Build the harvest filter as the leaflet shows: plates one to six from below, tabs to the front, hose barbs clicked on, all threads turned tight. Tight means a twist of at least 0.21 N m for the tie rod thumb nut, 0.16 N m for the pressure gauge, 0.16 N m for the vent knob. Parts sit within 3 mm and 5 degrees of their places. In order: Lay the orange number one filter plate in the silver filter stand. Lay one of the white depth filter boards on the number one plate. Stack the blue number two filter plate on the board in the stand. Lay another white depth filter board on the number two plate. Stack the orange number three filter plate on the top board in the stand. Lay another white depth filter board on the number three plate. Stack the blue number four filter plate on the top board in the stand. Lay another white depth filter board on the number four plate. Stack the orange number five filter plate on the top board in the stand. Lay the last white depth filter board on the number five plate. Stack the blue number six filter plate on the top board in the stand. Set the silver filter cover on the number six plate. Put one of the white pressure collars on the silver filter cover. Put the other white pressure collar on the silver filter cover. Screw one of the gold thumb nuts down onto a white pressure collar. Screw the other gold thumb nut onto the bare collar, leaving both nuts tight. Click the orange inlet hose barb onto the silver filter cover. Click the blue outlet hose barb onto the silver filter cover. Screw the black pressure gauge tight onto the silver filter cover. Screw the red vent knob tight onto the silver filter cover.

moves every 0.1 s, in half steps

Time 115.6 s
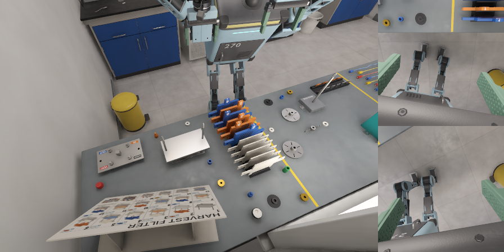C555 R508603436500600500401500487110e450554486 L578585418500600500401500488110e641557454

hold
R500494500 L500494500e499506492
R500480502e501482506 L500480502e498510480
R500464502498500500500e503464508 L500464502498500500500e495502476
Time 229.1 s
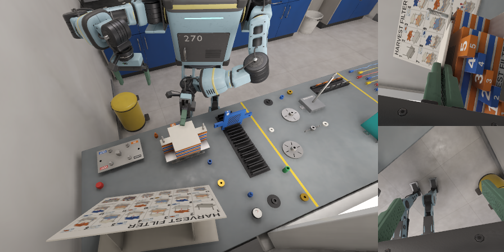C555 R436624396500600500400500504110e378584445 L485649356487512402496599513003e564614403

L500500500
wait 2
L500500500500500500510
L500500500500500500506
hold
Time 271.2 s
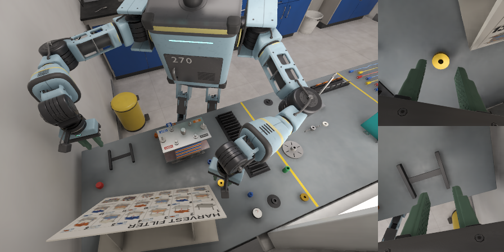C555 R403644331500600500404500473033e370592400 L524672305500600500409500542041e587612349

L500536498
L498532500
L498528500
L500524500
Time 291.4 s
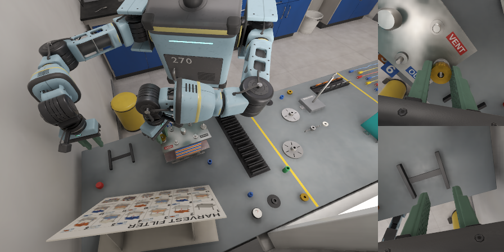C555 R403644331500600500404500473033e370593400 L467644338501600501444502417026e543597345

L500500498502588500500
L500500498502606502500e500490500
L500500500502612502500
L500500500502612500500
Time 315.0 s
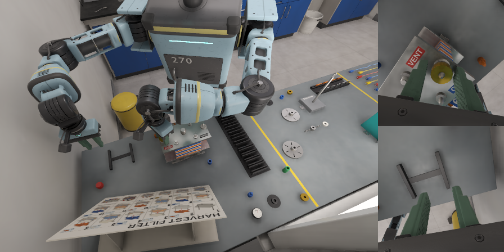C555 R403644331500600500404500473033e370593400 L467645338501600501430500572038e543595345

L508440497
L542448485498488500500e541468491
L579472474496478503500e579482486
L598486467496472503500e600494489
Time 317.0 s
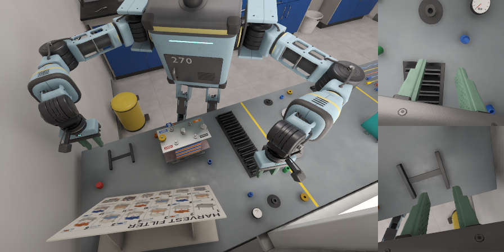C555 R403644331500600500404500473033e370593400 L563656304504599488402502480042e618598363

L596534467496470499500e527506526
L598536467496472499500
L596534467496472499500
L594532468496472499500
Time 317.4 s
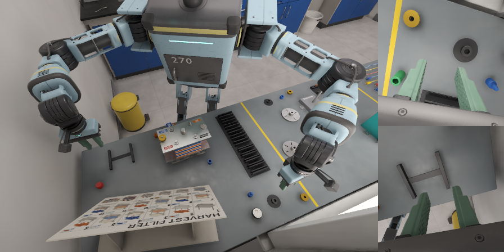C555 R403644331500600500404500473033e370593400 L585663297508599487409501459042e623600368

L590532470496472499500
L575526475496478501500
L555520480496484501500
L531510489498490498500
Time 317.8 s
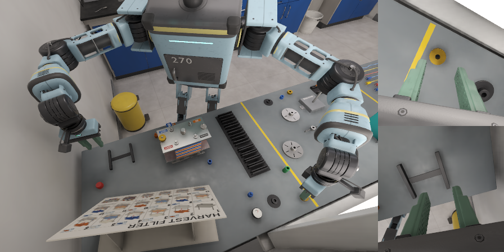C555 R403644331500600500404500473033e370593400 L601669291509599486417500444042e624602370

hold
hold
hold
L500520500
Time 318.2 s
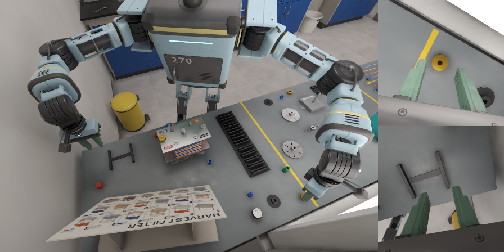C555 R403644331500600500404500473033e370593400 L602669290511598486418500442042e623602370

L502540500e493508495
L500542500500500502500
L500532498
L500530500
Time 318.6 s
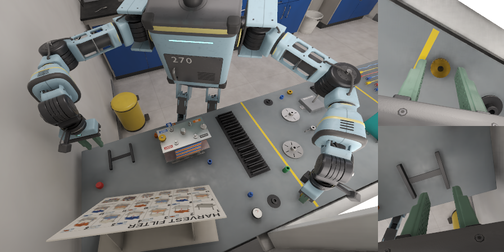C555 R403644331500600500404500473033e370592400 L602678290510599486418500442042e622605369

L500526500
L500516500
L500504500
hold
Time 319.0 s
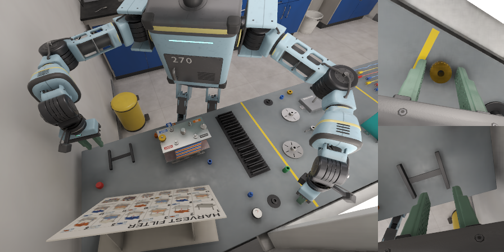C555 R403644331500600500404500473033e370592400 L602681290510599486418500442042e621606369

hold
L500500500500500500460
L500500500500500500460
L500500500500500500466
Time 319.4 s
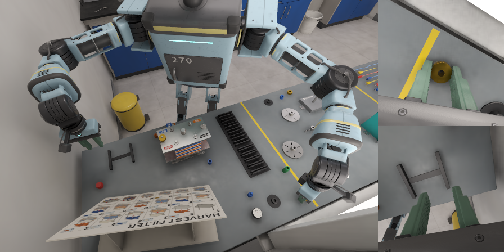C555 R403644331500600500404500473033e370592400 L602681290510599486418500442026e621606369

hold
L498484500
L498454500
L482436511500498500500
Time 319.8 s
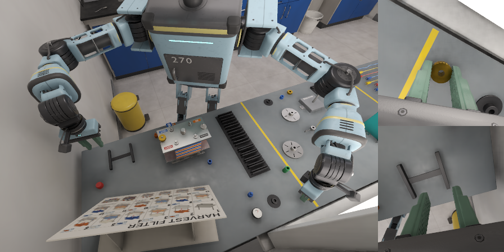C555 R403644330500600500404500473033e370592400 L602675290510598486418500442026e622605369

L449440533500496500500
L429448547500492500500
L422452552500490500500e507480503
L420456552502492500500
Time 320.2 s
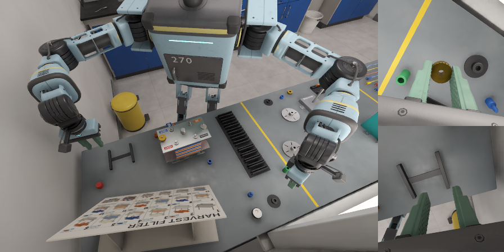C555 R403644331500600500404500473033e370592400 L587663301511598486422500438026e625600371

L418456553502492500500
L416456553500490502500
L416456553500490502500
L418456553502492500500e479488475
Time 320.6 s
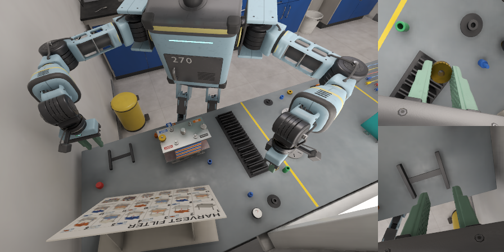C555 R403644331500600500404500473033e370592400 L568653313511598487426499432026e624598369

L417456551502492500500e473486470
L418458553500492500500e468490469
L418456553500492500500e464490466
L418458553502490500500e457490461
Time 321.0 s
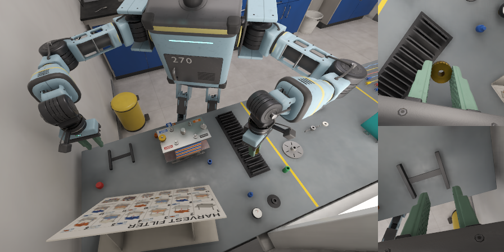C555 R403644331500600500404500473033e370592400 L551644325513598487431500428026e616596362

L418456553502490500500e448486458
L418458553500492502500e442474459
L416466553500492502500e441452461
L414476555500490500500e428448462
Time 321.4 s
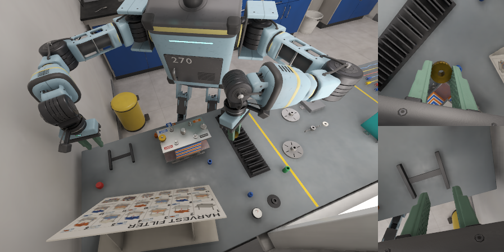C555 R403644331500600500404500473033e370593400 L532635337513598488436499423026e604589353

L411486558500490500500e421462463
L412496558502492500500e417464468
L414504555502492502500e412474472
L425510545500492502500e421492479
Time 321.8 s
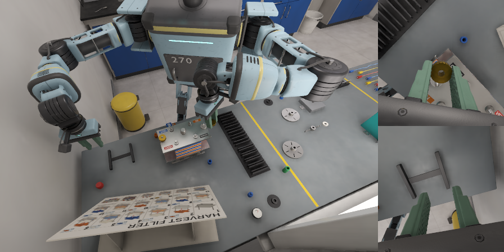C555 R403644331500600500404500473033e370592400 L513635349514598490441500419026e585581346

L445518536
L469516522500498500500
L487508508
hold
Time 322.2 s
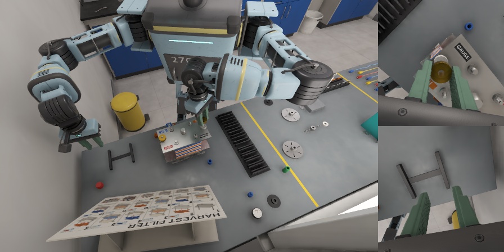C555 R403644331500600500404500473033e370592400 L507638353515598490442500418026e576583344

hold
hold
L500504498503500504500
L500508498505500507500
L500512498
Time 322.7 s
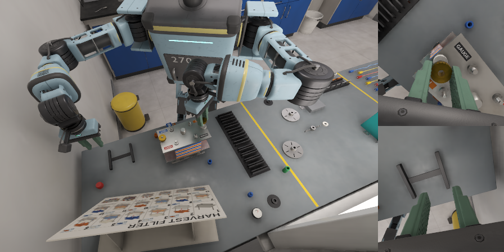C555 R403644331500600500404500473033e370592400 L507638353512599492443500418026e577584344

L500514500
L500514500
L500514500
L500518500
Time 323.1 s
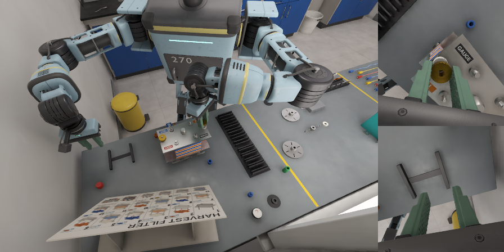C555 R403644331500600500404500473033e370592400 L507641353512599492443500418026e578586344

L498514500
L500508500
hold
L498500500
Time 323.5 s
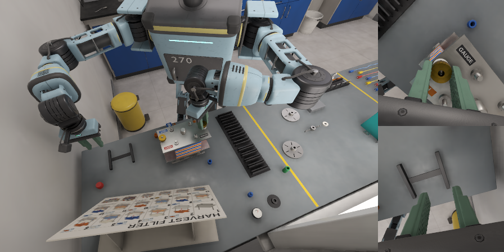C555 R403644331500600500404500473033e370592400 L507643353512599492442500418026e578587344

hold
L498500500500500500510
L498500500500500500509
hold
hold
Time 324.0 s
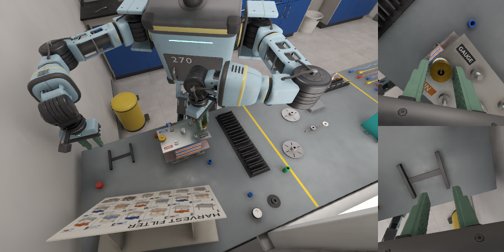C555 R403644331500600500404500473033e370592400 L507643353512599492442500418035e577587344

L502500500500500502500
L502500500505500507500
L502498500508500513500
L502498498509498515500
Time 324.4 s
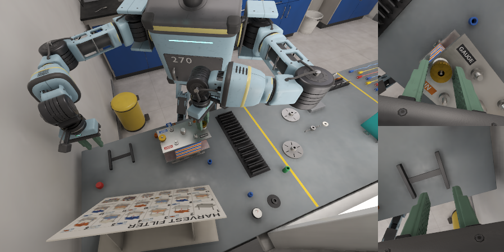C555 R403644331500600500404500473033e370592400 L507643353507600496443500418035e581588344

L502498500508500513500
L500498500507500507500
L500498500503500504500
hold
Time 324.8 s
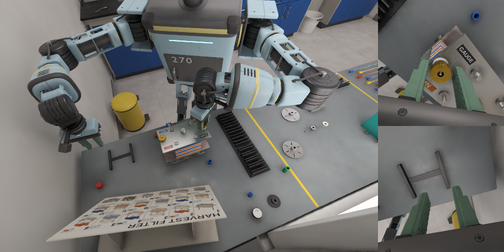C555 R403644331500600500404500473033e370592400 L508643353500600500443500418035e585590345

hold
L500500500500500500465
hold
hold
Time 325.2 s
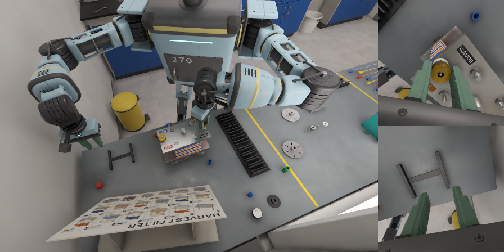C555 R403644331500600500404500473033e370592400 L508643353500600500443500418026e585590345

hold
L500502500500508500500
L500502500500548500500
L500502500500592500500e500496500
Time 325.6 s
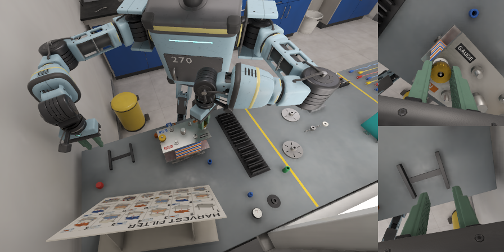C555 R403644331500600500404500473033e370592400 L508643353500600500431500428026e585590345

L500502500502610500500
L500502502500614498500
L500502502500614500500
L500502502502614500500e500500500
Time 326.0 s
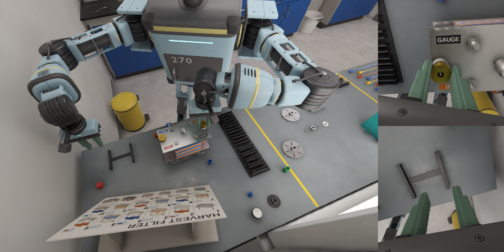C555 R403644330500600500404500473033e370592400 L507643352500600500400500505026e585590345

L502502502500614498500
L502502502500614500500
L502502502502614498500
L504502501500616498500e500498500
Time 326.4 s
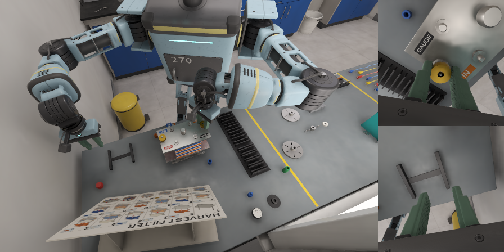C555 R403644331500600500404500473033e370592400 L507643353500600500439500579026e584590345

L504502501500616500500
L504502501500614498500
L504502499500614498500
L504502499500614498500e502498500
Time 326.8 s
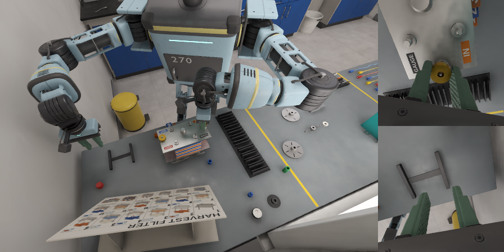C555 R403644331500600500404500473033e370592400 L507643353500600500522500598026e585591345

L506502499500614498500
L506502497500614498500
L504502497500614500500e502498500
L504502497500614500500
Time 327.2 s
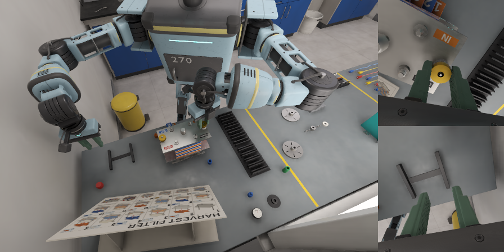C555 R403644331500600500404500473033e370592400 L507643353500600501589500546026e585590345

L503502495500614498500
L503502495500614500500
L501502496500614500500e500498500
L501502496500614500500
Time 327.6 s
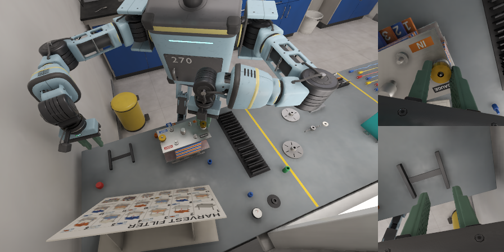C555 R403644331500600500404500473033e370593400 L508643353500600501592500462026e585591345

L501502496500614500500
L499502496500614500500
L499502496500614500500e500498500
L500502498500606502500
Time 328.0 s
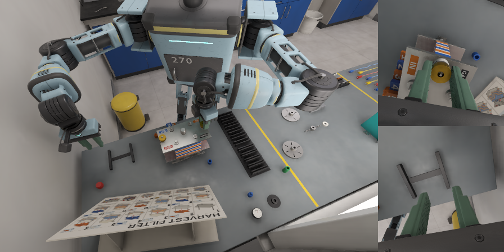C555 R403644331500600500404500473033e370593400 L508643353501600500530500405026e584591345

L500502498500566502500
hold
hold
L498502498500500500500
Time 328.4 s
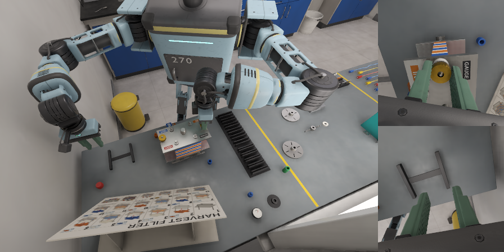C555 R403644331500600500404500473033e370593400 L508643353500600500501500400026e585591345

hold
L498502498500492500510
L500502498500452500509
L500502498500410500500e500496500
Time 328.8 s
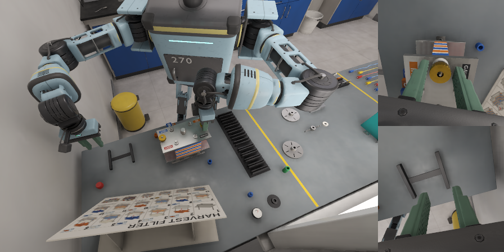C555 R403644331500600500404500473033e370593400 L508643353500600500526500403035e585591345

L500500500500390500500
L500498500500388500500
L500500500500390500500
L500500500500390500500e500496500
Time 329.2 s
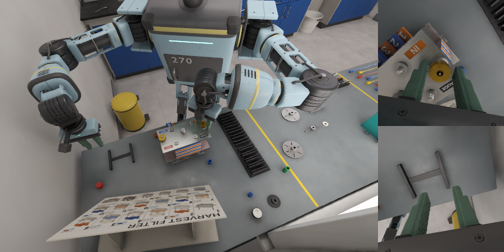C555 R403644331500600500404500473033e370593400 L508643353500600501589500455035e585591345

L500500500500388500500
L500500500500388500500
L500500500500390498500
L500500500500390498500e498496500
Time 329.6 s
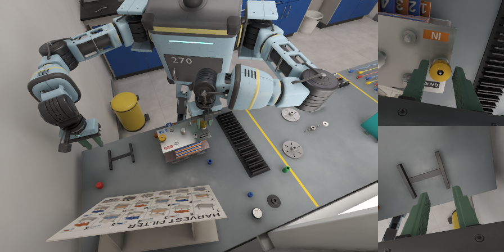C555 R403644331500600500404500473033e370593400 L508643353500600501593499537035e585591345

L498500500500388500500
L500500500500388500500
L500502502500390500500e500498500
L500500500500390500500
